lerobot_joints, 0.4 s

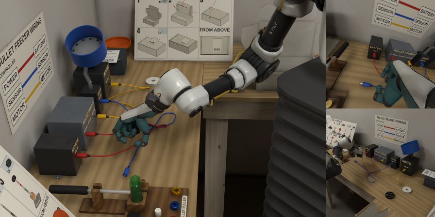R joints -13 27 109 -5 -66 82, 400 -407 72, 30 16 -94, 49 -87 0, 13, tips 18 27 106, 18 67 107, 6 44 74, -10 40 66, -21 39 60. Torso joints 426. Base. Camera 883 451 809, -49 -69 -53, -80 59 -4
{"j1.pos": -13.3, "j2.pos": 27.1, "j3.pos": 109.4, "j4.pos": -4.9, "j5.pos": -65.6, "j6.pos": 81.9, "grip.pos": 14, "thumb_x.pos": 17.9, "thumb_y.pos": 27.2, "thumb_z.pos": 106.5, "index_x.pos": 17.5, "index_y.pos": 66.9, "index_z.pos": 107.4, "middle_x.pos": 6.0, "middle_y.pos": 43.7, "middle_z.pos": 74.0, "ring_x.pos": -9.8, "ring_y.pos": 39.9, "ring_z.pos": 66.0, "little_x.pos": -21.4, "little_y.pos": 38.7, "little_z.pos": 59.7, "t1.pos": 426.1, "forward.pos": 0.0, "left.pos": 0.0, "turn_left.pos": 0.0}

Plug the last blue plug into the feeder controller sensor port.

{"j1.pos": -12.5, "j2.pos": 24.8, "j3.pos": 101.3, "j4.pos": 0.2, "j5.pos": -52.3, "j6.pos": 69.0, "grip.pos": 14, "thumb_x.pos": 17.9, "thumb_y.pos": 27.3, "thumb_z.pos": 106.5, "index_x.pos": 17.5, "index_y.pos": 66.7, "index_z.pos": 107.4, "middle_x.pos": 5.8, "middle_y.pos": 43.1, "middle_z.pos": 73.6, "ring_x.pos": -9.9, "ring_y.pos": 39.9, "ring_z.pos": 65.9, "little_x.pos": -21.2, "little_y.pos": 38.6, "little_z.pos": 59.8, "t1.pos": 426.1, "forward.pos": 0.0, "left.pos": 0.0, "turn_left.pos": 0.0}
